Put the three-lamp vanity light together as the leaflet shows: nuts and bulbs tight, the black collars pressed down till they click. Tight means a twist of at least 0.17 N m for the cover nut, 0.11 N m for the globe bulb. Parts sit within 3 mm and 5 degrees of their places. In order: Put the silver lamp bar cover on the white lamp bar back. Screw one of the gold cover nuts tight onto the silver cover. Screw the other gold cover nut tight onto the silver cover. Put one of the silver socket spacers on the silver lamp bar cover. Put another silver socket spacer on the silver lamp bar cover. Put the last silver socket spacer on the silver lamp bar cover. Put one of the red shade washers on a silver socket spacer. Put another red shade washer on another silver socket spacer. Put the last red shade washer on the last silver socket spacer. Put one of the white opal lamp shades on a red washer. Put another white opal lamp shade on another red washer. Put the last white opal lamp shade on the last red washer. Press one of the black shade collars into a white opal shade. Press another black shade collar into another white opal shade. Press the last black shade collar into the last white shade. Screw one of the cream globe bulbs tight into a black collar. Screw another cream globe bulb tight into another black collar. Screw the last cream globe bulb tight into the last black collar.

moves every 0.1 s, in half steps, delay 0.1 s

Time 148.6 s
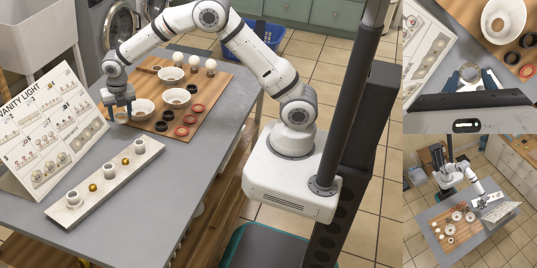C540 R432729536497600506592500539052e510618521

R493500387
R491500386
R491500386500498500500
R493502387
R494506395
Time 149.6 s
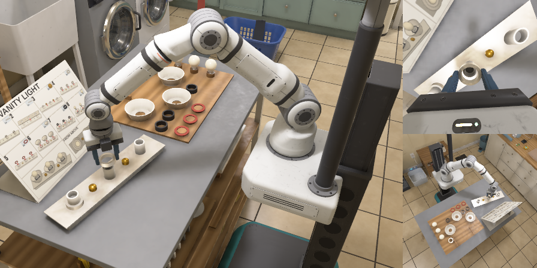C540 R429733489498600506592500540052e506623499

hold
hold
hold
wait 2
R500502500
R500506500
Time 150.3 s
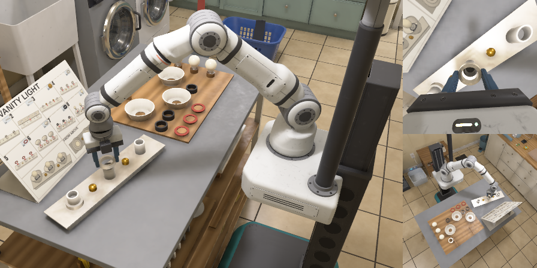C540 R429734489497600506592500540052e506623499

R502510501
R502512501
R500512500
R500512500
R501512498
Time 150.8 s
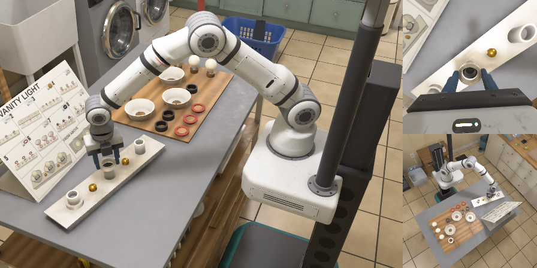C540 R429737489497600506592500540052e505624499

R503512499
R500512500
R500512500
R500512500
R500510500
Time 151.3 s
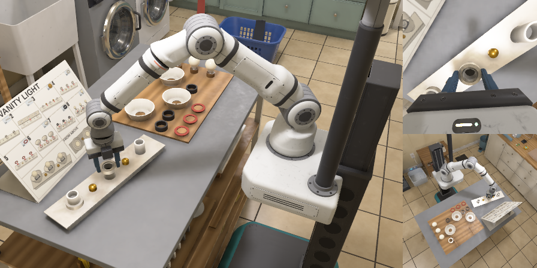C540 R429740489497600506592500540052e504626499

R500510500
R500512500
R500512500
R500512500
R500512500
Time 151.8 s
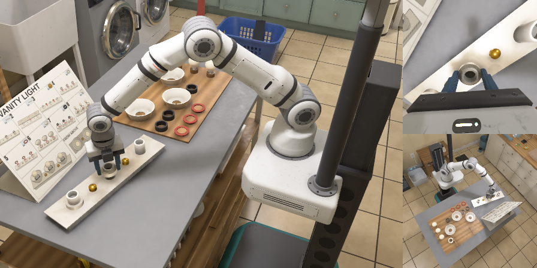C540 R429743489498600506592500540052e503627498

R500512500
R500512500
R500510500
R500512500
R501512498
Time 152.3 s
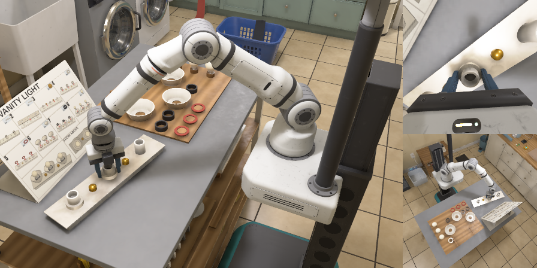C540 R429746489497600506592500540052e501629498

R503510499
hold
R500502500
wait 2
R500502500500500500511
hold
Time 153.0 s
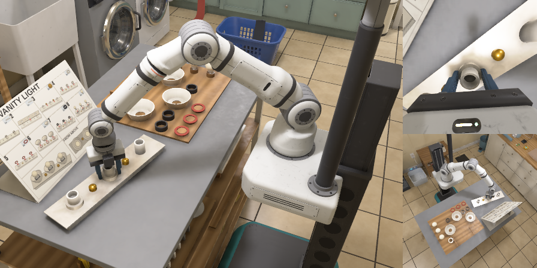C540 R430747489497600506592500540052e501630498

hold
hold
R500498500
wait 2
R500482500
R500462500
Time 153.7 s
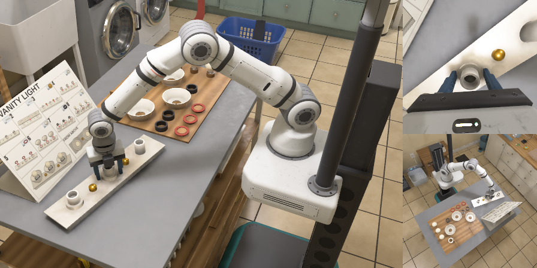C540 R429747489497600506592500540063e501629498

R500438500
R501424503500502500500
R501428507500504500500
R504444520502506501500
R506464549502506501500
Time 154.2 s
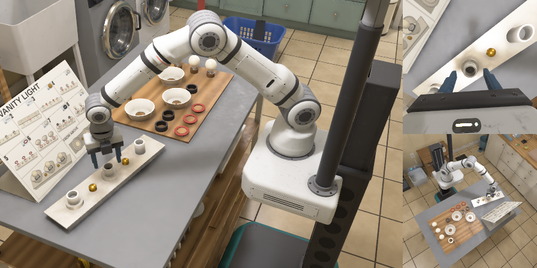C540 R430732490497600506592500538063e508621500

R511476580502508501500
R514486603502510501500
R517492614503510499500
R516498618503510499500
R515500619504510502500
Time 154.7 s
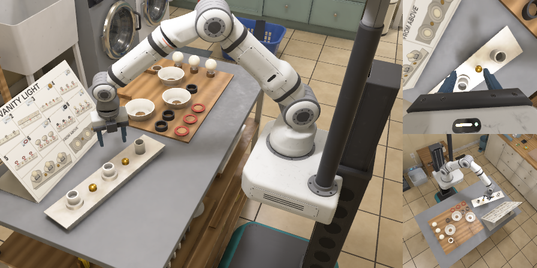C540 R433727513497600508595500531063e511617512

R517500620504510502500
R518498619504510500500
R518498619503510499500
R516500618502510501500
R517500620504510502500
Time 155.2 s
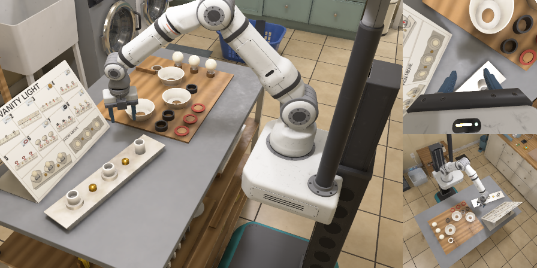C540 R437727546497599510598500521063e513616526

R517500620504510500500
R518500619504510500500
R516500618504510502500
R516500618504510502500
R518500619503510499500
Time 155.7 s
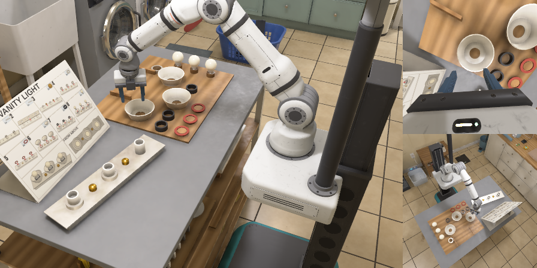C540 R441727574497599513599501513063e515619539

R518500619503510499500
R518500619504510500500
R518498619504510502500
R518500619504508500500
R517500620504510500500
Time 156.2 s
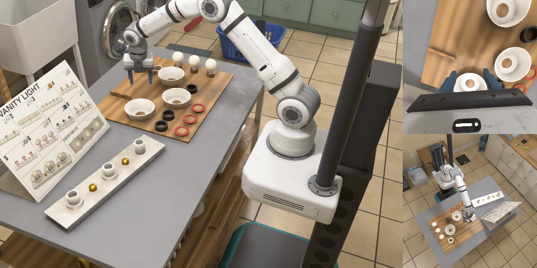C540 R446727607499599516600500504063e515626554

R516500618504510500500
R516500618502510501500
R518500619503510499500
R518500619504510500500
R518500617504510500500
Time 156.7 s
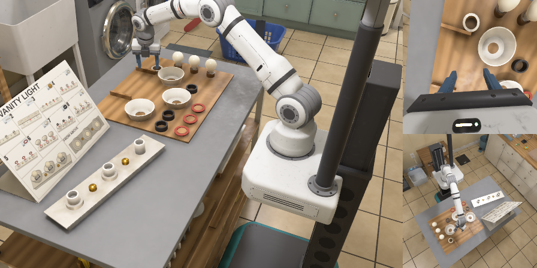C540 R449727634501598517600500496063e515639569

R518504617504510500500
R516510611504510500500
R511522589502508501500
R509532561502508501500
R504548533
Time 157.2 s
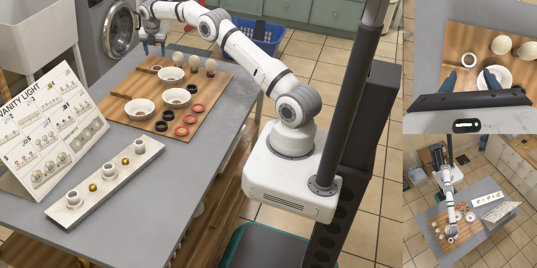C540 R453730661502598519599500488063e515663583

R501558512
R499558502
R501546498
R500526500
hold
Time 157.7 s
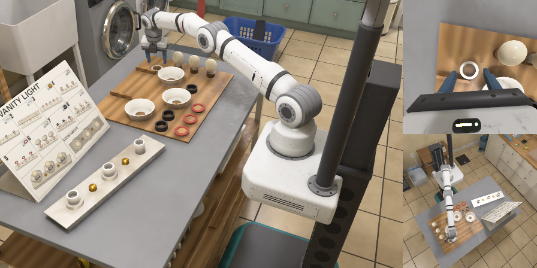C540 R454743663503598520599500486063e514670585

R500500500
hold
hold
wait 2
R500510500
R497522501
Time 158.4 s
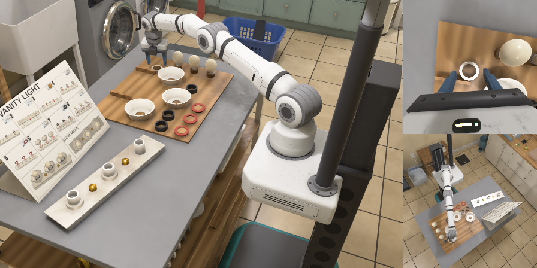C540 R453744663502598520599500487063e514670585

R497528501
R497526501
R500524500
R500522500
R500514500
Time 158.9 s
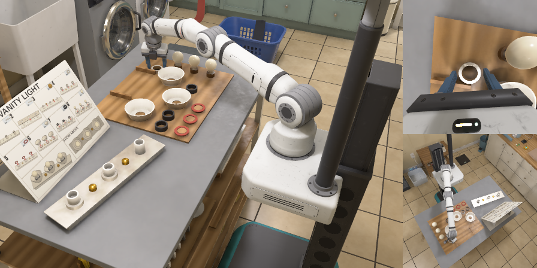C540 R453750664502598520599500486063e513675585

hold
hold
R500498500500500500479
hold
hold
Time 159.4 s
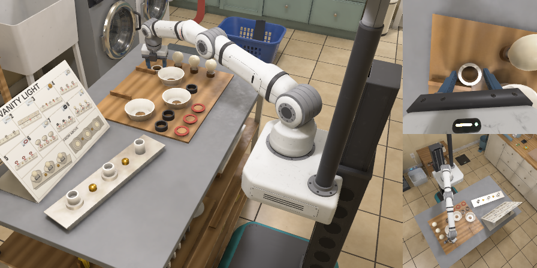C540 R453751664502598520599500486059e513675585

hold
hold
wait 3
R503484499
R503462499
R500432500
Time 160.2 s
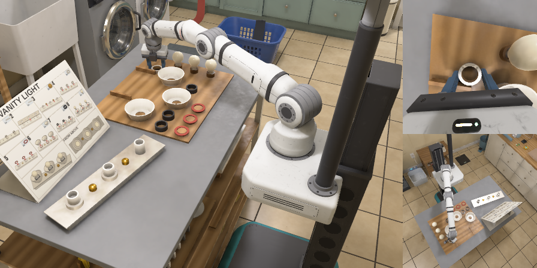C540 R453750664503598520599500486053e514673585

R500414500
R500412500
R501420498
R500444491
R499466478
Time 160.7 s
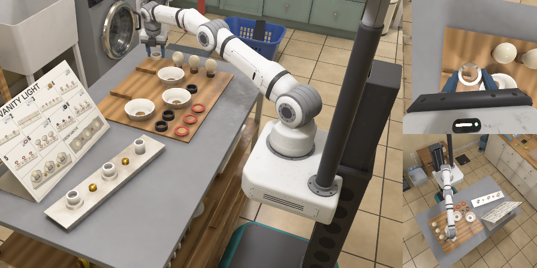C540 R453729663502598520599500487053e515665584

R498484453
R499490427
R499494402
R500496387
R498496380
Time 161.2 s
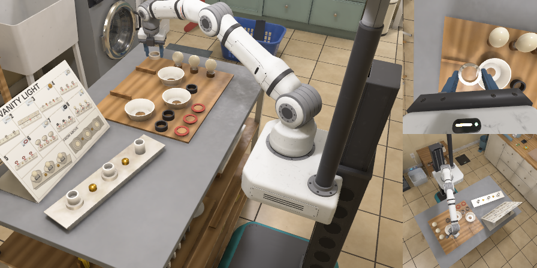C540 R453727647502598520599500487053e516641572

R498498380
R499498383
R499500383
R500498381
R498498380
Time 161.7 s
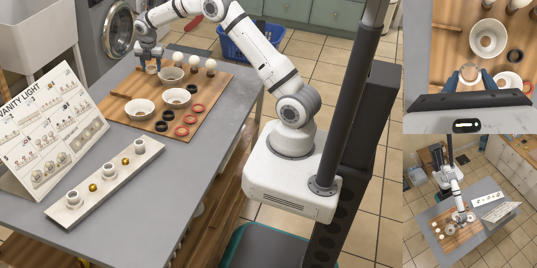C540 R452727616502598520599500486053e518624556

R498498382
R498500382
R499498383
R499498383500502500500
R498498380
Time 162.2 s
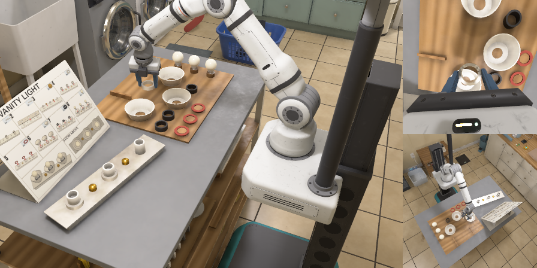C540 R452726583503598520599500486053e519615540

R498500380
R498500382
R499500383
R498498380
R498498380
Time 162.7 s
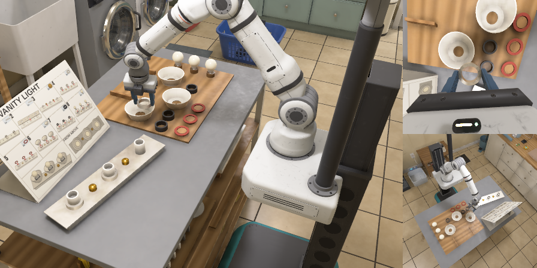C540 R452726553503598521599500485053e520610525

R498500382
R499504385
R500512392
R501522403
R500530434
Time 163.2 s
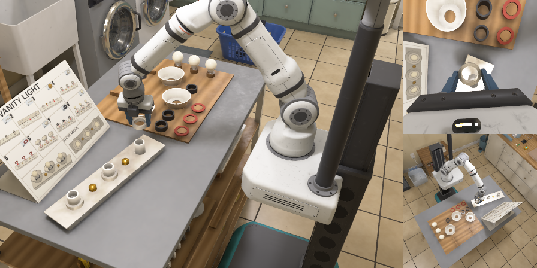C540 R451728527503598521599500485053e519610512

R499530464
R500520487
hold
hold
hold
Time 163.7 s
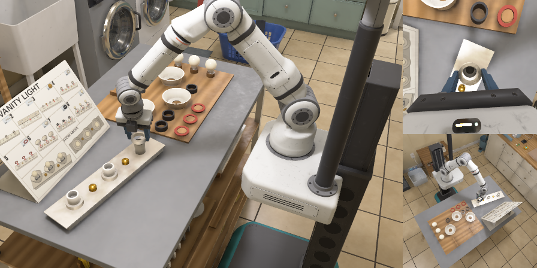C540 R451733520503598520599500485053e517612510

hold
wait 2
R499502502
R499508502
R499510502
R500512500
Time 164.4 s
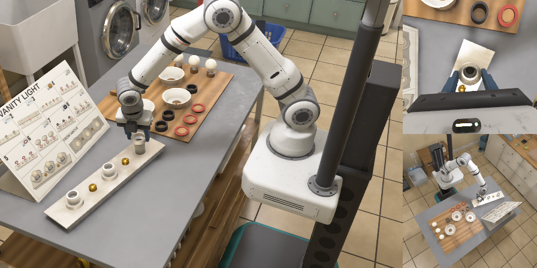C540 R451734520503598520599500485053e516613510

R500512500
R500512500
R500512500
R502512501
R502510501
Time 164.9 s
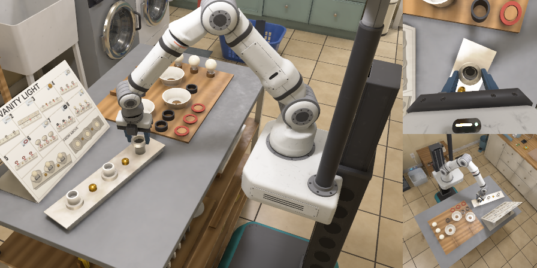C540 R451738520503598520599500485053e514614510

R500510500
R500510500
R500512500
R500512500
R500512500
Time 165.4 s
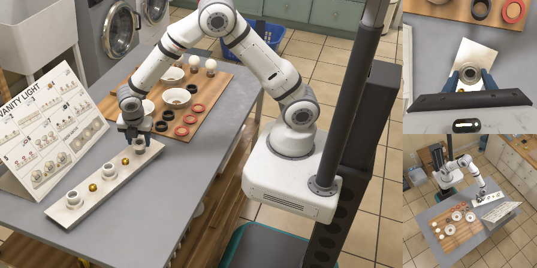C540 R451741520503598520599500485053e512615510

R500512500
R500512500
R501510498
R501510498
R500512500
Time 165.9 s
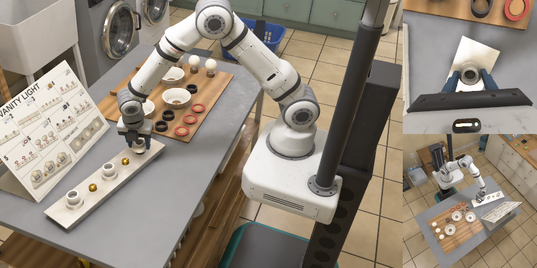C540 R451744520503598520599500485053e511617510

R500512500
R500512500
R500512500
R502512501
R500508500
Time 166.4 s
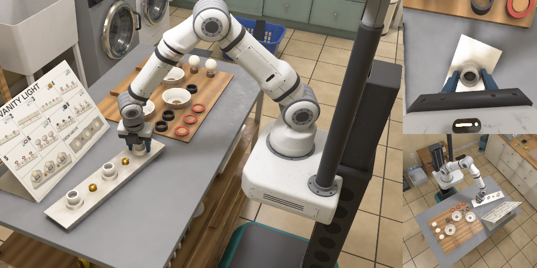C540 R451747520503598520599500485053e509619510

hold
hold
R500500500
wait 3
R500500500500500500510
hold
hold
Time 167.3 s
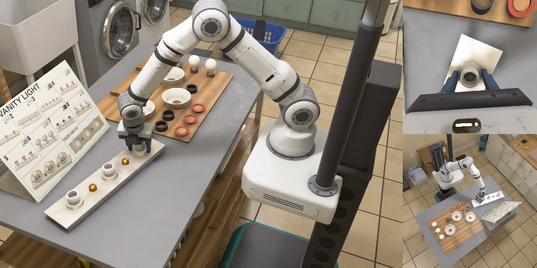C540 R451747520503598520599500485063e509619510

hold
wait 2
R500484500
R500468500500500500504
R500444500500496500500
R502432501498492499500
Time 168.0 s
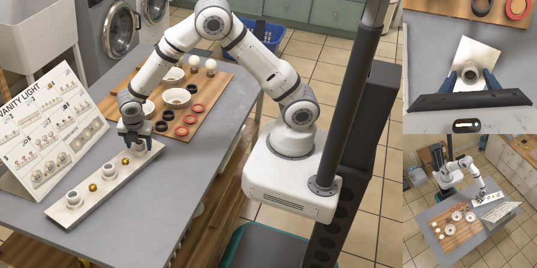C540 R451741520503598520599500486067e512616510

R502436501497488501500
R505454504497482501500
R512472512496476498500
R523482522496472498500
R534486531496468500500
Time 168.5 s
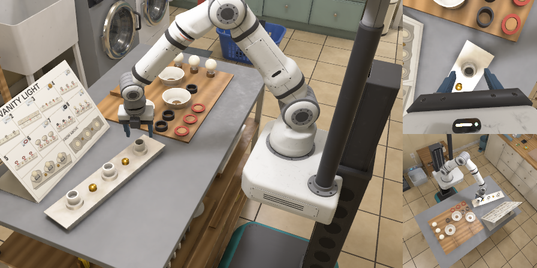C540 R454730523499599517600500507067e521609512

R542490537494464499500
R546494543494462499500
R549496547494462499500
R551498546495462497500
R553500547495462496500
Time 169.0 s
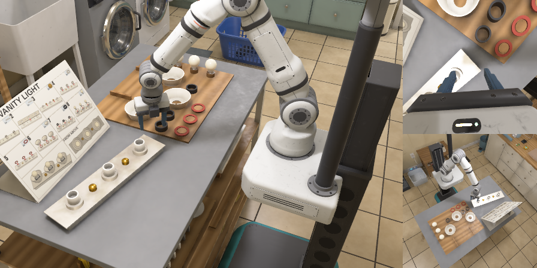C540 R467729534495599511592500539067e530603518

R551502546495460496500
R550502545495462497500
R549504543495462497500
R546510539495462496500
R539518536496462494500
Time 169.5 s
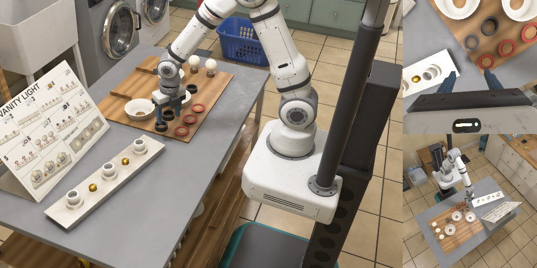C540 R478730544495600505576501565067e537600525

R536524532496462494500
R529530527495460496500
R526536521495462496500
R520542514498464495500
R513544510498468495500
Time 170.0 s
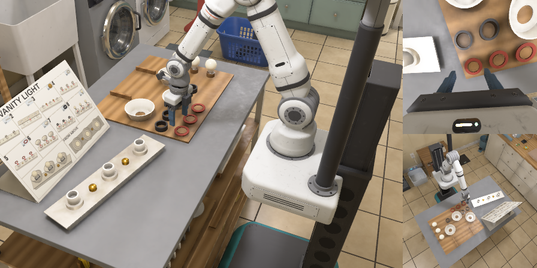C540 R485738550498600500550501586067e534603531

R506538505499476497500
R504526502499484497500
R503514499
hold
R500500500500500500500
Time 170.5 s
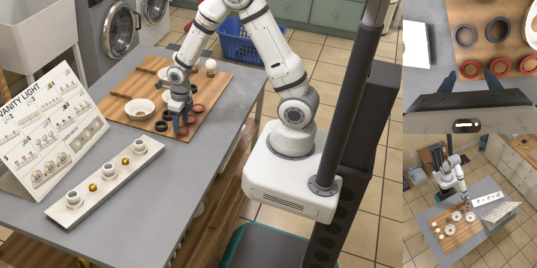C540 R486744551500600500539500592067e529606533

hold
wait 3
R502510501
R504520502
R504528500
R503526499
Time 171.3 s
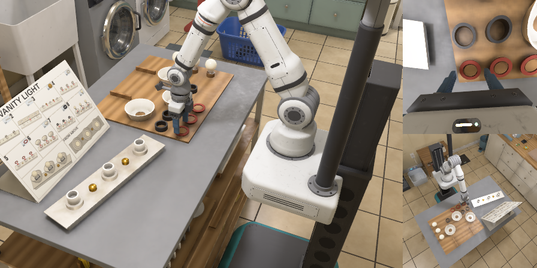C540 R486748551500600500539500592067e527607535

R503524499
R500520500
R500512500
hold
hold
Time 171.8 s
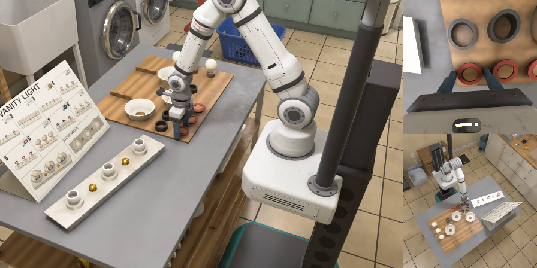C540 R487752551500600500539500592067e524610536

R500500500500500500479
hold
hold
hold
hold
hold
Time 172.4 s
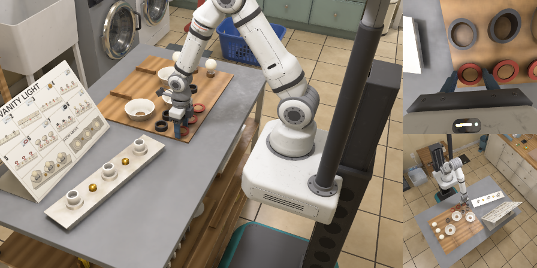C540 R487752551500600500539500592057e524610536

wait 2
R500482500
R500462500
R502438501
R501422498500502500500
R490420489500504500500
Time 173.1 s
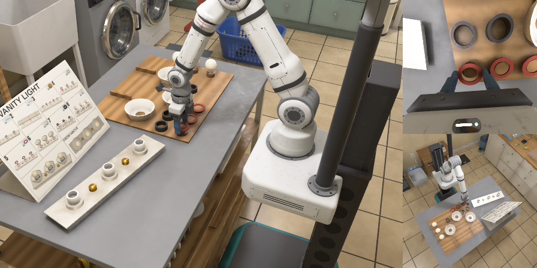C540 R487743551500600500539500592057e532604532

R476430471500506500500
R454452448500506500500
R437470427500506500500
R427484415500504500500
R426494413500504500500
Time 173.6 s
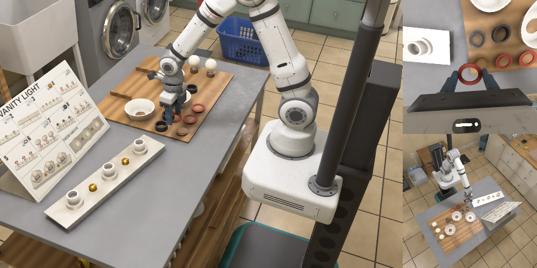C540 R476729539500600500543500590057e534601523

R426500413498506499500
R424500412497506501500
R424500412499504502500
R425500410499504502500
R425500410499506502500
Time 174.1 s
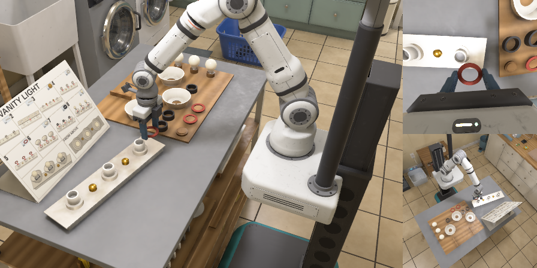C540 R457729517500600500547500588057e523607513

R424500412
R426500413500504500500
R426500413500506500500
R424502412499506502500
R424500412499506502500
